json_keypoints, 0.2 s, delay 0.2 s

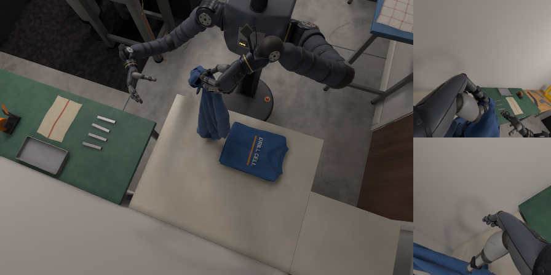R 515 -375 1222, 20 97 -9, 98 -20 0, 96, tips 15 -12 123, 21 106 124, 4 106 125, -13 107 122, -28 104 102. L 524 -61 1514, 0 -87 -50, -100 0 0, 0, tips 13 -32 123, 21 -45 124, 6 -48 126, -13 -48 122, -27 -49 109. Base. Camera 862 130 2196, -22 -16 -96, -35 93 -8
{"right": {"points": [490.7, -492.4, 1233.0, 458.4, -363.5, 1222.0, 572.0, -387.3, 1221.8], "thumb": [15.0, -12.1, 123.0], "index": [21.1, 105.7, 124.2], "middle": [4.0, 106.4, 125.3], "ring": [-12.5, 106.8, 121.6], "little": [-28.2, 104.4, 102.2]}, "left": {"points": [523.3, 43.2, 1573.8, 513.6, -60.8, 1514.0, 533.6, -60.8, 1514.0], "thumb": [13.2, -32.0, 122.8], "index": [21.1, -45.2, 123.9], "middle": [5.6, -48.2, 126.2], "ring": [-12.6, -47.9, 122.2], "little": [-27.2, -49.3, 109.3]}, "base": [0.0, 0.0, 0.000]}

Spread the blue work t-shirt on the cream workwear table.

{"right": {"points": [489.8, -492.4, 1269.8, 457.5, -363.6, 1258.9, 571.0, -387.3, 1258.7], "thumb": [14.9, -12.0, 123.1], "index": [21.1, 105.6, 124.3], "middle": [3.9, 106.3, 125.3], "ring": [-12.6, 106.7, 121.6], "little": [-28.2, 104.3, 102.2]}, "left": {"points": [522.8, 43.1, 1610.3, 513.2, -61.0, 1550.5, 533.2, -60.9, 1550.5], "thumb": [19.1, -61.6, 109.9], "index": [18.4, -28.6, 115.3], "middle": [5.1, -38.2, 120.0], "ring": [-12.5, -47.4, 122.0], "little": [-27.5, -49.8, 109.3]}}
